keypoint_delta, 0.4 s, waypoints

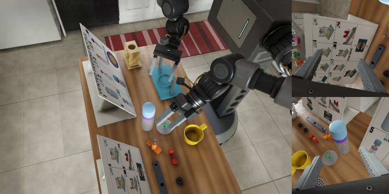R 94 744 571, -29 64 -71, -93 0 37, 74. L 98 703 329, -67 64 -37, 65 75 13, 70. Camera 983, 4 85 53, 100 -4 0

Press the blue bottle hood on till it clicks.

done
